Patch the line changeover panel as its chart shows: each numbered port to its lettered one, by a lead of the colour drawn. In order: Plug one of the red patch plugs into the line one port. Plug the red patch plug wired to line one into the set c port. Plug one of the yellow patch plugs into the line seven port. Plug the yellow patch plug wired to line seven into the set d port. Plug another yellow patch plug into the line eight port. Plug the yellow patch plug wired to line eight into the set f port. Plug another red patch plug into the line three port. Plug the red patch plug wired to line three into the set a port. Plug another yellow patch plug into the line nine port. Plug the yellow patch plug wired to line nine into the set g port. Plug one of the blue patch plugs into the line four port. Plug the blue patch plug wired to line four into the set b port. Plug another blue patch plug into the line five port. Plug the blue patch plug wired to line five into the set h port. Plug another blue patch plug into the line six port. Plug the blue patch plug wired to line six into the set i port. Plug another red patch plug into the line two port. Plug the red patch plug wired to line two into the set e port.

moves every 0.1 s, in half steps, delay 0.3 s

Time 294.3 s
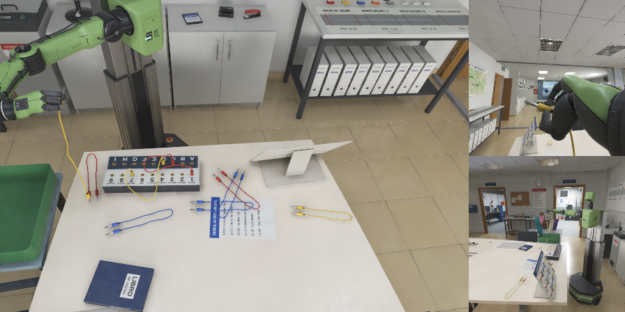C551 R380692450568550554569431476002t519534606i520557608m507546562r490543556e333690498

hold
hold
hold
hold
hold
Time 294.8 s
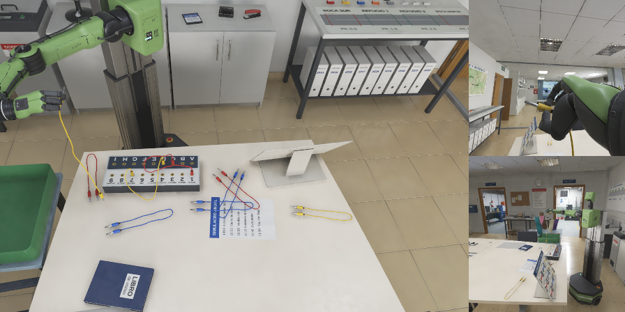C551 R380692450568550554569431476002t519534606i520557608m507546562r490543556e333690498

hold
hold
hold
hold
hold
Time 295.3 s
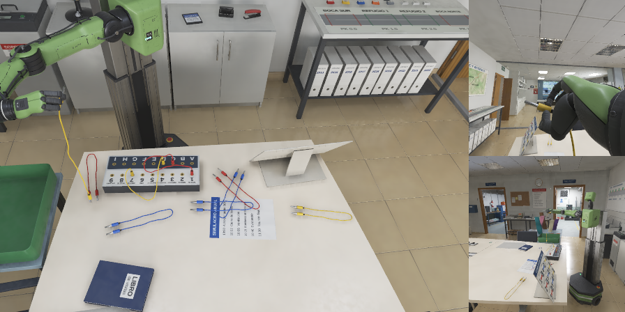C551 R380692450568550554569431476002t519534606i520557608m507546562r490543556e333690498

hold
hold
hold
hold
hold
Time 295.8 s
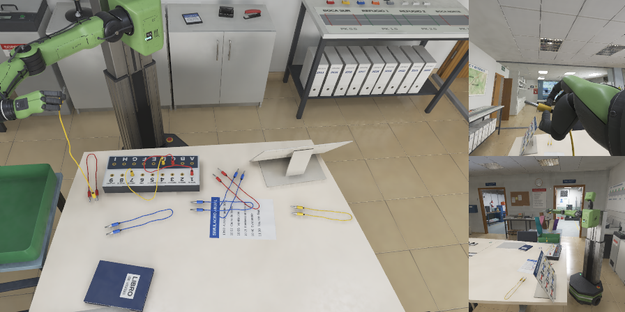C551 R380692450568550554569431476002t519534606i520557608m507546562r490543556e333690498

hold
hold
hold
hold
hold
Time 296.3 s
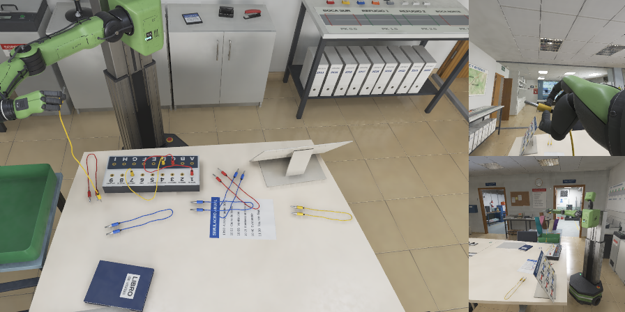C551 R380692450568550554569431476002t519534606i520557608m507546562r490543556e333690498

hold
hold
hold
hold
hold
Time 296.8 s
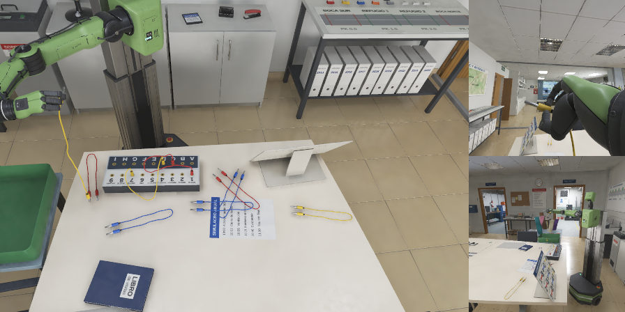C551 R380692450568550554569431476002t519534606i520557608m507546562r490543556e333690498

hold
hold
hold
hold
hold
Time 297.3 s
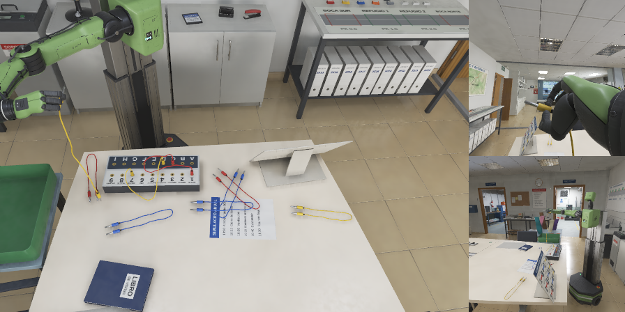C551 R380692450568550554569431476002t519534606i520557608m507546562r490543556e333690498

hold
hold
hold
hold
hold
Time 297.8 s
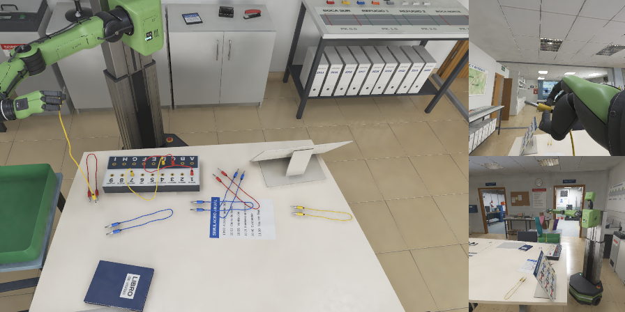C551 R380692450568550554569431476002t519534606i520557608m507546562r490543556e333690498

hold
hold
hold
hold
hold
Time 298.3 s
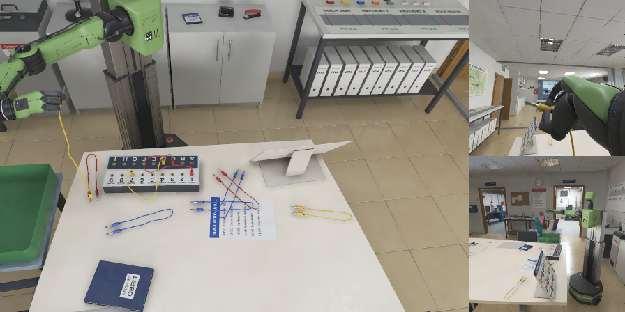C551 R380692450568550554569431476002t519534606i520557608m507546562r490543556e333690498

hold
hold
hold
hold
hold
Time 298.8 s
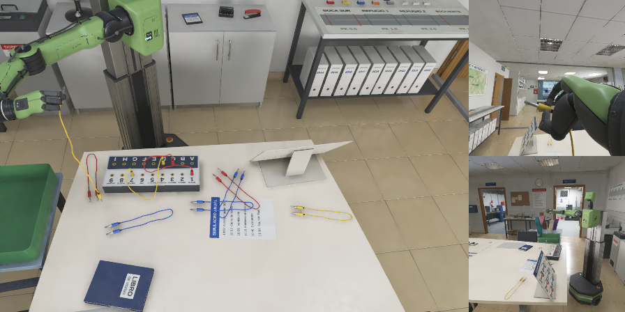C551 R380692450568550554569431476002t519534606i520557608m507546562r490543556e333690498

hold
Rt502509496
hold
hold
hold
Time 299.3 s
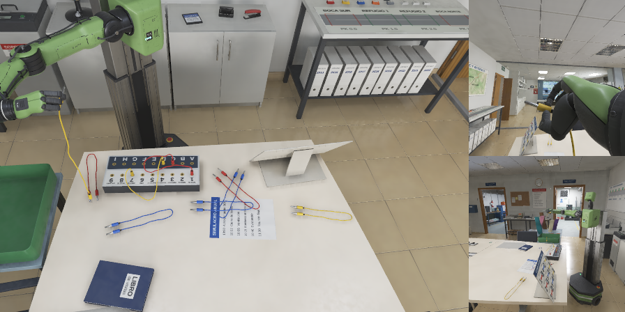C551 R380692450568550554569431476002t519534606i520557608m507546562r490543556e333690498

hold
hold
R506504497495502494500
R512508492489504488500
R517510486486506483500
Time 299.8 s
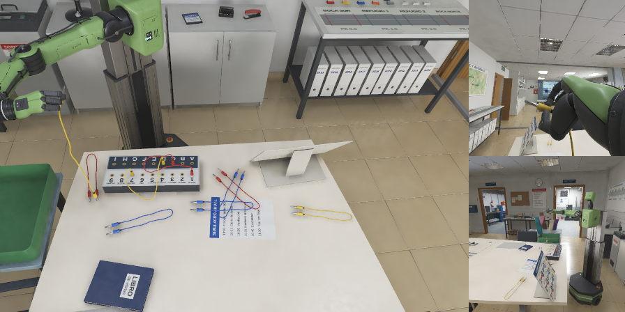C551 R380692450568550554569431476002t519534606i520557608m507546562r490543556e333690498

R522512485482508478500
R527512482478510474500
R535512478478512471500
R542512474476516468500
R549512470471520464500
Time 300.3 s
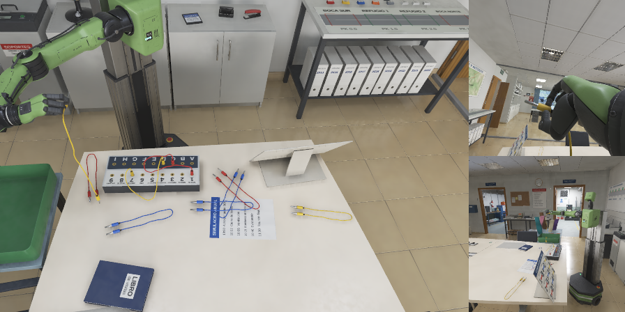C551 R385694446578545544557419482002t519534606i520557608m507546562r490543556e334696498

R559510466470524459500
R570506464469528458500
R583502457467534457500t501511495i500490494
R593498453469540455500t502513494i501488493
R602494448472546455500t502515492i502487491
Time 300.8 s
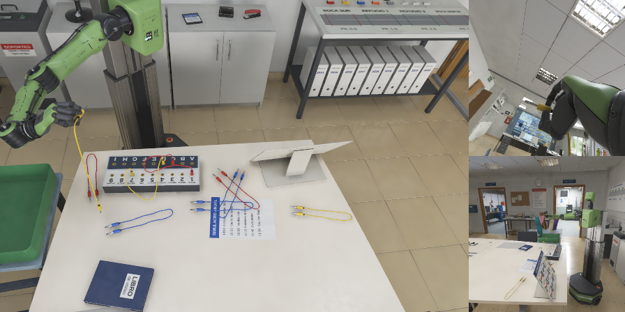C551 R399696438595523519524403499002t519534606i520557608m507546562r490543556e339711496

R606492444476552460500t501517491i503485491
R609490441483556467500t501518489i504483489
R611488440487560474500t501520488i504482488
R611488437492562483500
R610490436500564492500
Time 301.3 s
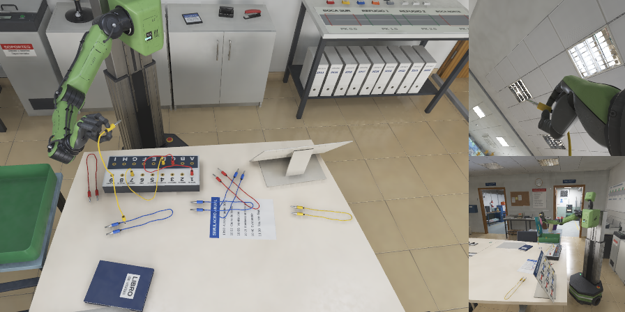C551 R426693422596484477489403523001t520535606i519557607m507546562r490543556e360729493

R605492434506564503500
R601494435508562512500
R594498442511556520500
R585500450513550526500
R573502458512542530500
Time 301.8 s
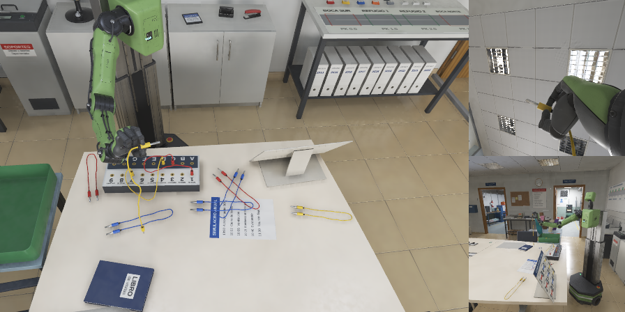C551 R454690403566475429497405531001t520535606i518557607m507546562r490543556e389736492

R563504468512536533500
R555504476512530533500
R547504483510524531500
R540504490509518527500
R534504493508514526500
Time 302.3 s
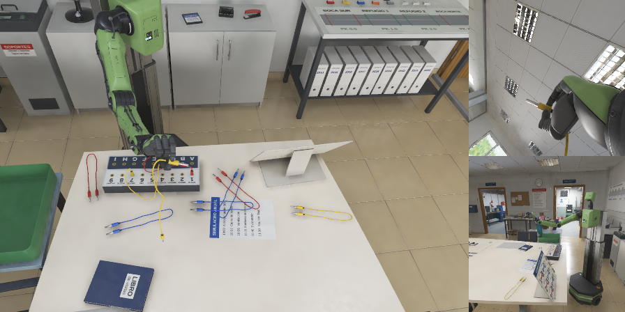C551 R474690391535496406532407516001t520535606i518557607m507546562r490543556e411729493

R527502497506510521500t501517490i504483488
R523500501504506516500t500514493i503485491
R513500502501504510500t499510495i502489493m500500499r500501499
Rt499508496i502491495
hold
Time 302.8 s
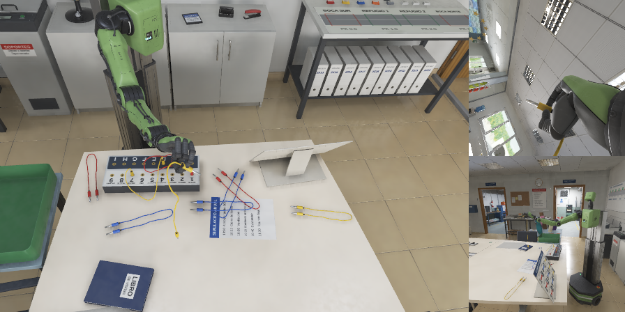C551 R484691388521509403555416504001t520535606i518557607m507546562r490543556e420723493

Rm500500501
hold
hold
R501500499
hold
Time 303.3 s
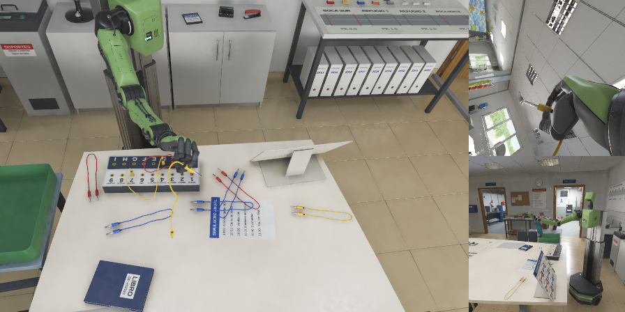C551 R485691388520509402557418504002t518534606i519557608m507546562r490544555e421722494

hold
hold
hold
hold
R499502501
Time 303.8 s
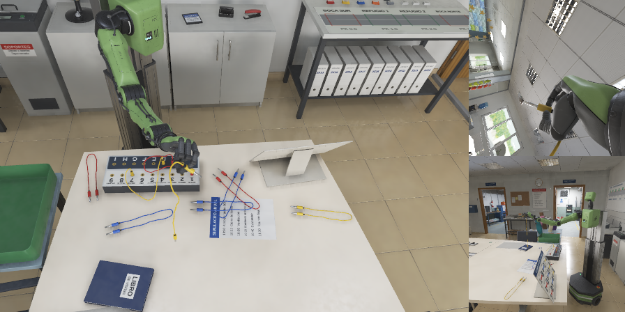C551 R485692388520510402557418503002t518534606i519557608m507546563r490544555e421721493

R494514503497500500500
R489528505494500503500
R483540511491500503500
R477546513489500505500
R473554518487500507500
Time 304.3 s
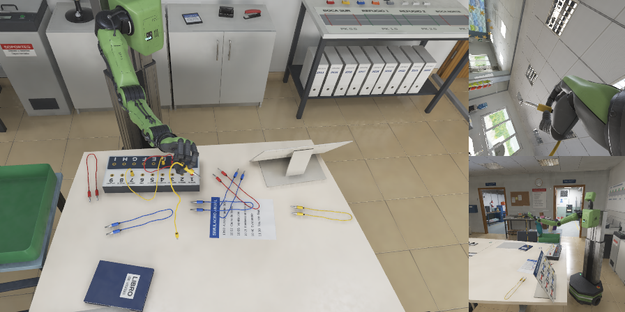C551 R484694389520508402557418505002t518534606i519557608m507546563r490544555e420722494

R468560522484498507500
R461568528483498508500
R455572534481498509500t501510495i501490494r500499501
R448576541480496514500
R439580546478496515500t501512494i502488493
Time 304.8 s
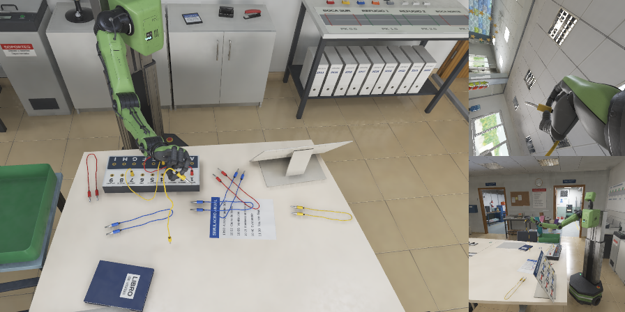C551 R477708393520498402562423515002t518534606i519557608m507546563r490544555e413735497

R432582553478494518500t501514493i503486492
R427584560478494521500t502516491i504485490
R424584566478492523500t502518489i503483488
R424584568479490525500t502520488i504482487
R427582571482488525500
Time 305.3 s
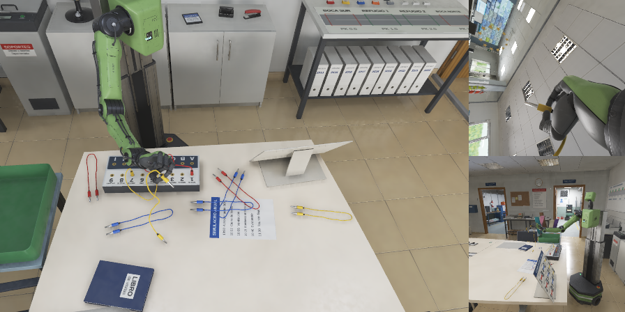C551 R461729406526482405571437531002t518535606i519557607m507546563r490543556e393751504

R430578574486486526500
R430576577491484528500
R430578577493484528500
R432576577496484528500
R434576579500482530500t503521487i504481487
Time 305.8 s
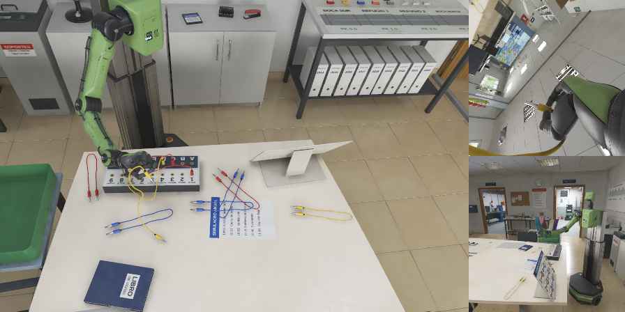C551 R442752426541475412579461548001t518535606i519557607m507546563r490543556e365757514

R437574579506484533500
R437572576509484533500
R440568570512486533500
R446564565515488530500
R452558556516492529500
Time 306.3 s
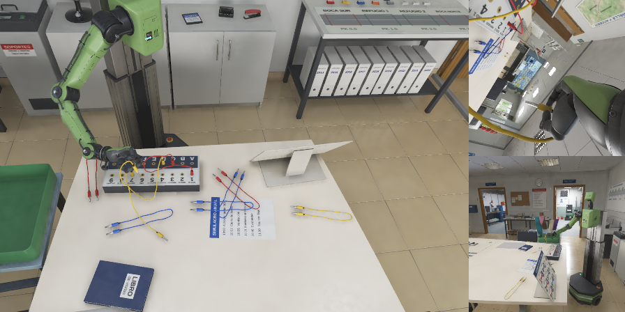C551 R424773448559491420578483560001t518535606i519557607m507546563r490543556e339750523

R453554549515494527500
R458548543513496526500
R462542536513498523500t502519489i504482489
R467536529512500519500t502517490i504484490
R471532525509500516500t501513493i502488493m500500499r500501499
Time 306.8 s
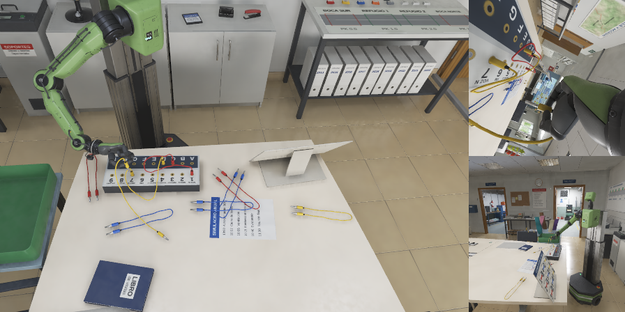C551 R410791464565518426576496565001t518535606i519557607m507546563r490543556e325738527

R475526520508500514500t501510495i502490495
R481518515505502511500
R490508510503500506500
R496502504501500501500
hold
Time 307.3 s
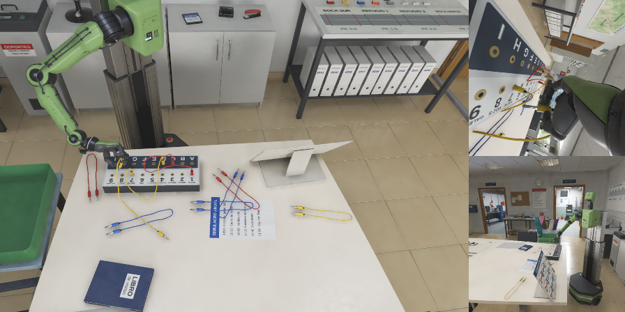C551 R402801471560535428576502565001t517535606i522557608m507546562r490544555e320731527

R501500499
hold
hold
hold
hold
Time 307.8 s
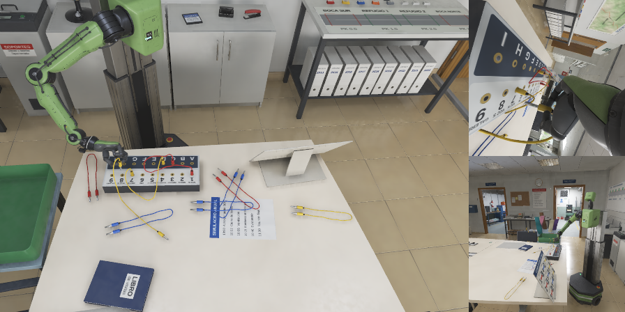C551 R401801472559537428576503565002t517535606i519557608m507546562r490544555e319730528

hold
R497512500503506497500
R493524501504514493500
R491534503505520490500
R491536503506522492500
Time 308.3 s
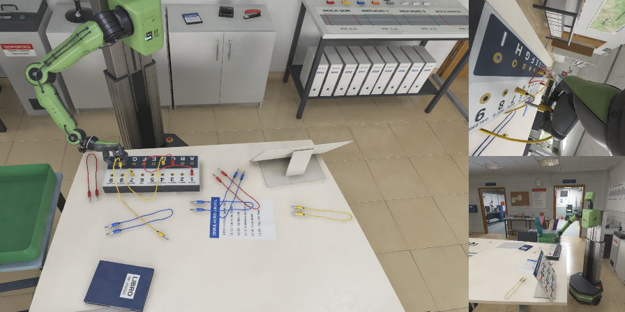C551 R401802472559537428577503564002t517535606i519557608m507546562r490544555e319730528

R494534503504518496500
R499526501501512499500
R500514500500506500500
R501504499
hold
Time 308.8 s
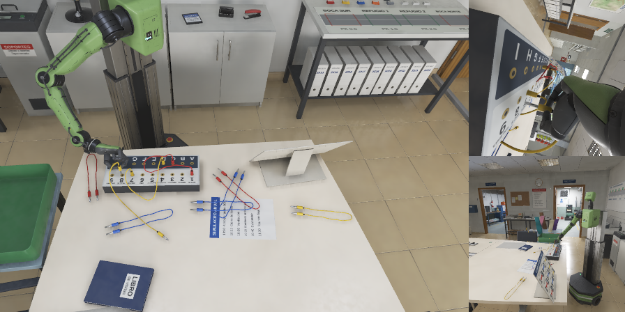C551 R398810472549536421586495550002t517535606i519557608m507546562r490544555e322741537

hold
R500502500504502499500
R500506500506504497500
R500508500504506499500
R501510501500506500500
R501508501500504500500
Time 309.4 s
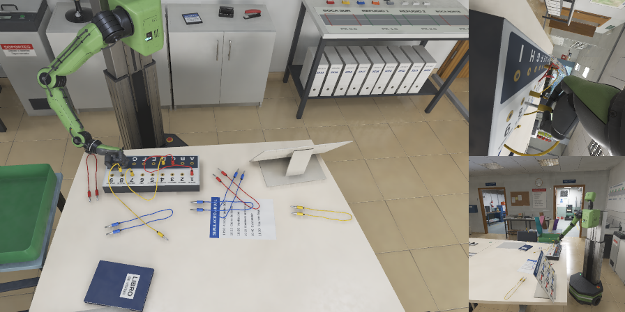C551 R399812472547537420587494548002t517535606i519557608m507546562r490544555e322743538

R500506500500504500500
hold
hold
hold
R499502501
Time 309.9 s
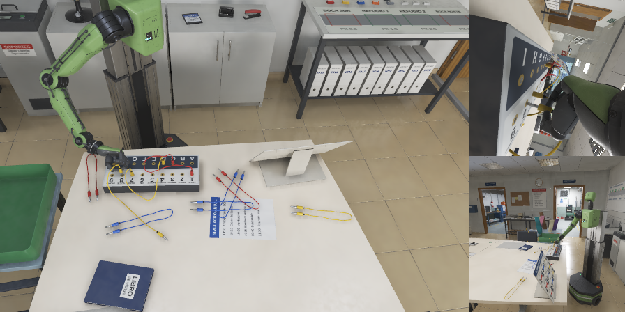C551 R399814472544538419589492544002t517535606i519557608m507546562r490544555e324745540

R499506501500502500500
R500510500500506500500
R501514501500508500500
R500518500500508500500
R499520501500508500500t503512494i502488493m500500501r500499501
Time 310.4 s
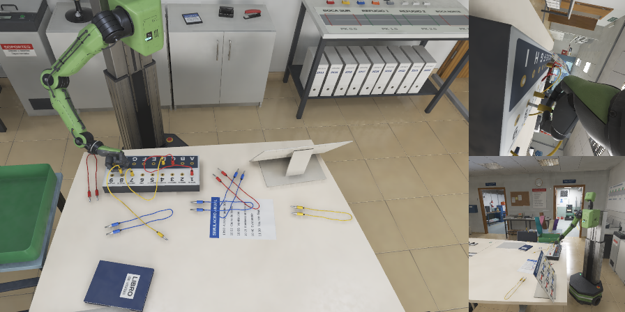C551 R398815472543538418590492544002t518535606i519557608m507546562r490544555e324746541

R500520500500506500500t503515493i503486492
R497522500501506501500t504517491i503485490
R496524498501506501500t505518490i504483489
R497522497501506501500t505520488i504481487
R497518500t505521487
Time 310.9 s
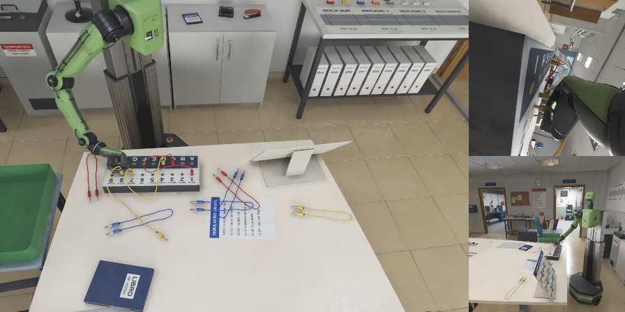C551 R399818472538537415592492538001t516535606i518557608m507546562r490543556e327750544

R497514500
R496514498501502501500
hold
hold
R494510500t504516492i503485491
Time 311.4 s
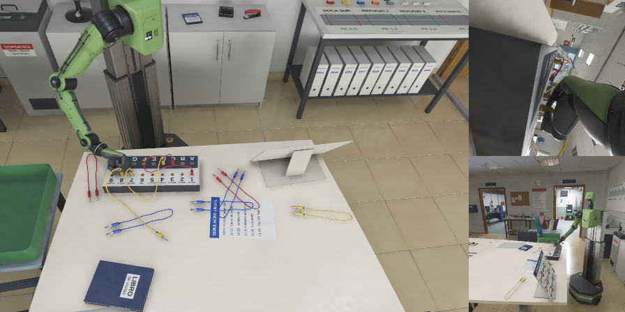C551 R399821472535538414593492535001t515535606i519557607m507546563r490543556e329753546

Rt501506498i501494498
R496508498t500499500i500501500
R496506498t501497501i500502500
R497502497499500501500t502496500i500503499
Rt501495500i500503499
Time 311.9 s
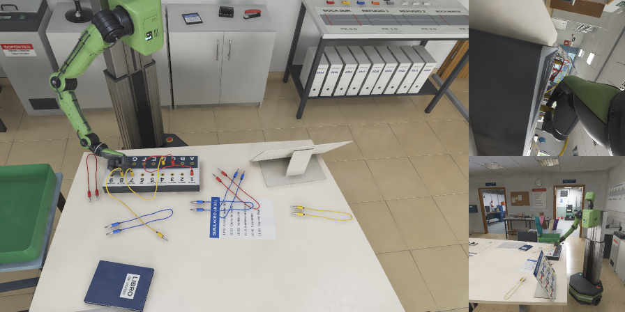C551 R399822472534538414594492534002t513535605i518558608m507546563r490543556e329753546

R500498500t501495500i499507500m500499505r500498504
R499492501500498500500t502497500i499507500m500499506r500499505
R499472501503490500500t502498501i499504501m500500506r500499506
R496448501506480500500m500500506r500499506
R493424510507464496500i500499500m500499505
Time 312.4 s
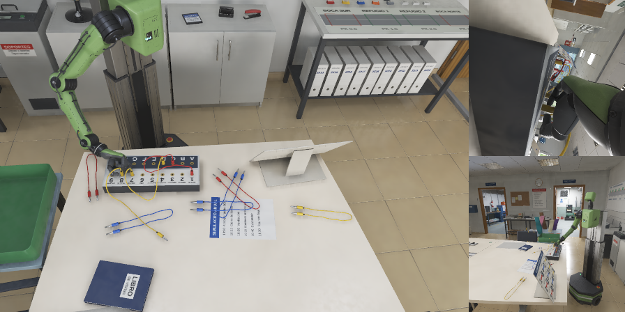C551 R398822471534538414594493534011t515529606i518565607m507545565r490542558e329753546

R489412521509450489500m500499504r500499503
R488418522506450483500
R488430519503458480500r500500501
R491446517502470482500
R493462512502480484500
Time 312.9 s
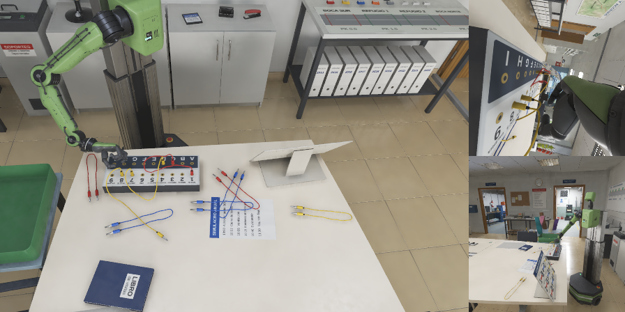C551 R397805475560541431578486560013t517527607i517567608m507544573r490540565e320736534

R496480507499490490500
R499492501499496496500
hold
hold
R517490486501500504500
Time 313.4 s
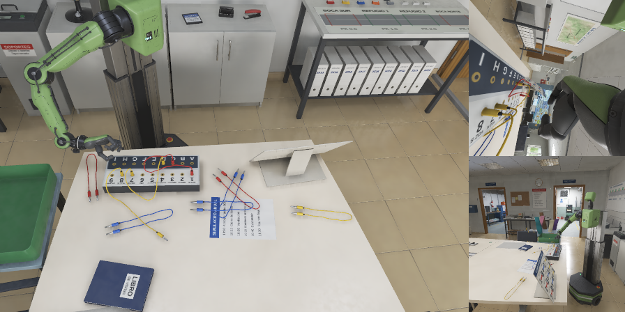C551 R396794479578533446562476575013t517527607i517567608m507544574r490540566e319728526

R536480471504500510500
R555472454511504520500
R565470444519510529500
R557478444526524533500
R538492450531538536500
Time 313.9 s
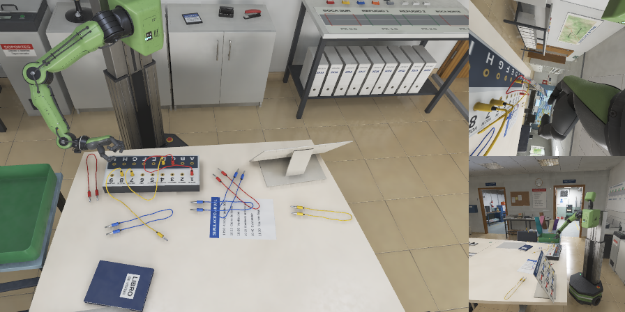C551 R401791475576538447563477574013t517527607i517567608m507544574r490540566e320726523

R520502460531546534500
R507506463530552529500
R497506467529558522500
R491504473526562516500
R487500477522564512500
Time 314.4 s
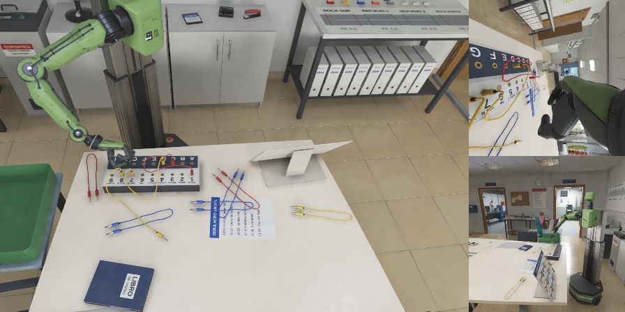C551 R411789461542572444587484546013t517527607i517567608m507544574r490540566e325712509

R482494481518566508500
R479488484514568500500
R478482485510568496500
R476478487504568493500
R473474489502566490500
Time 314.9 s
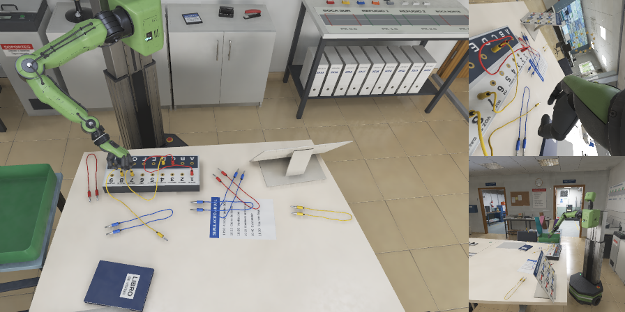C551 R406789454500587450599491485013t517527607i517567608m507544574r490540566e328705504

R476470492499558487500
R478470494496550487500
R483476497495538489500
R487482498496526493500
R493490498497514497500
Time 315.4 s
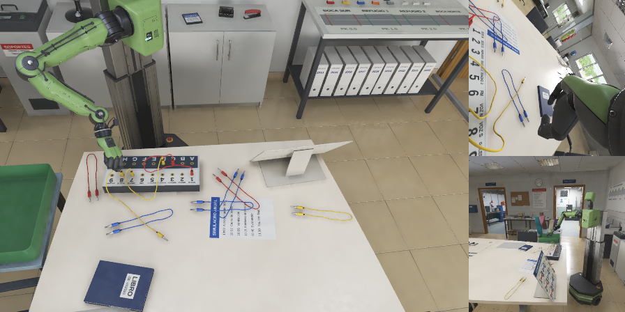C551 R399783451481590460572484432013t517527607i517567608m507544574r490540566e331700501

hold
hold
hold
B504500505
B516500518
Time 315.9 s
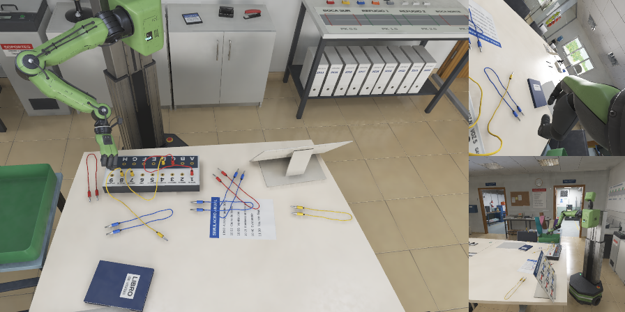C551 R396780451479590461558479422013t517527607i517567608m507544574r490540566e332697499

B532501533
R511504495 B544501540
B550501544
B548501545
B540500538
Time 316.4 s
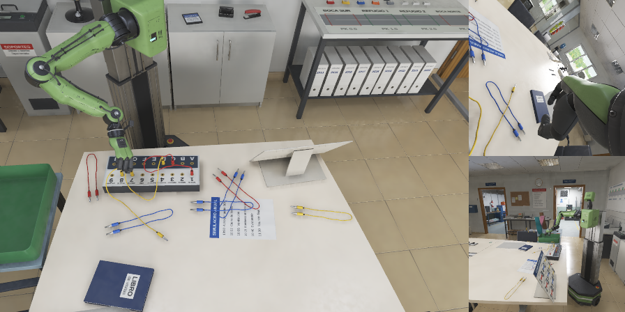C551 R417779446483590459566479428013t517527607i517567608m507544574r490540566e346698490

B526499524
B510499508
R491496503
hold
hold
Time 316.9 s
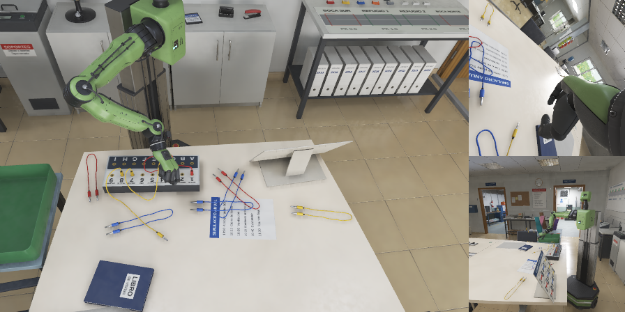C551 R459780436488590457575480437013t517527607i517567608m507544574r490540566e384697469

hold
hold
hold
hold
hold
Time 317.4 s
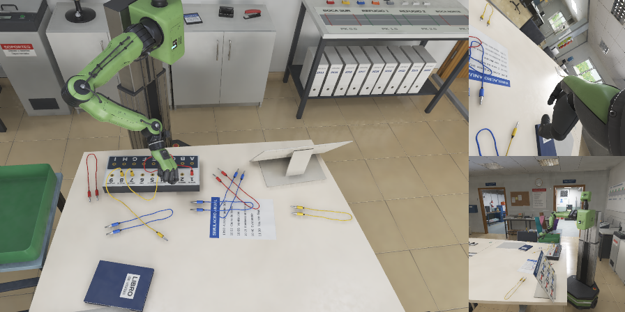C551 R457780437488590457575480437013t517527607i517567608m507544574r490540566e383697469

hold
R503502500 B500500500
R500510500e500510500
R499526501e501524499
R500542500e493548504
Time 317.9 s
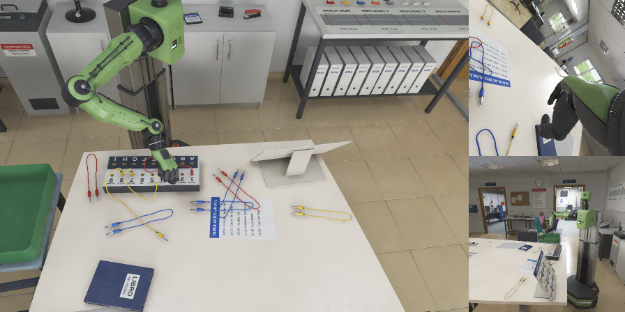C551 R457780437489590457575480438013t517527607i517567608m507544574r490540566e384697469

R503552500e478578515
R503556500e465602527
R501550501e481576515
R501544501e499546501
R503536500e526498481
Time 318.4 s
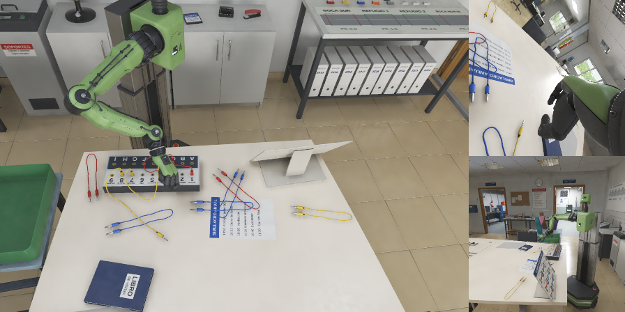C551 R457790437489590457575479438013t517527607i517567608m507544574r490540566e381708470

R504522499e538474473
Re523480487
hold
hold
hold
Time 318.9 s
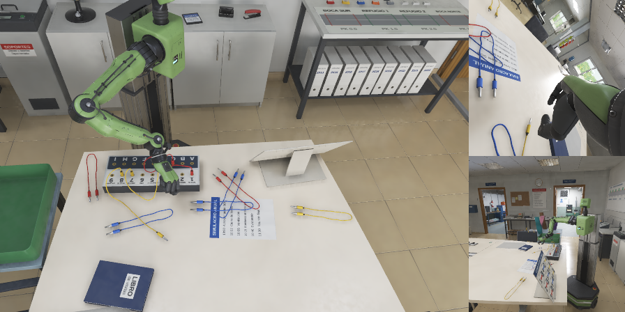C551 R458799437489589457575479438013t517527607i517567608m507544574r490540566e383717469

hold
R496504490502510493500
R489508480505520485500
R483512470508530476500
R479516460510540466500
